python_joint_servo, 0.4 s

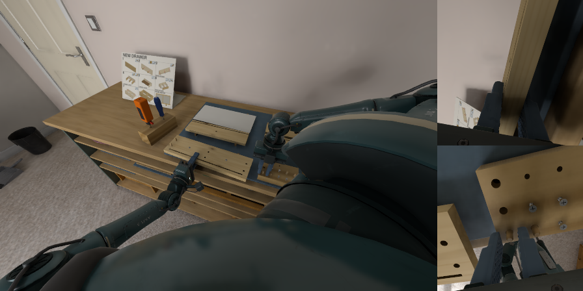R joints 78 102 -108 125 -94 65 80, 235 -403 56, -9 16 -98, -86 -51 -1, 20. L joints 52 -5 -107 56 -91 -32 66, 472 -244 44, 49 -87 0, 0 0 -100, 18. Torso joints 469. Base. Head -40 46. Camera 91 -51 548, 53 -45 -72, -64 -77 0
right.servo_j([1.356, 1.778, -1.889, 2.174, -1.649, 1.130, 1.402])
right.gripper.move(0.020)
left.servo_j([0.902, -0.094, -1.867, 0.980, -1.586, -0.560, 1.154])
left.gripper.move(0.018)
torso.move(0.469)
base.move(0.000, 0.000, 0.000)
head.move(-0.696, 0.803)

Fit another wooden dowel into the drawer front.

right.servo_j([1.355, 1.780, -1.889, 2.178, -1.651, 1.130, 1.404])
right.gripper.move(0.000)
left.servo_j([0.902, -0.094, -1.866, 0.980, -1.581, -0.554, 1.151])
left.gripper.move(0.000)
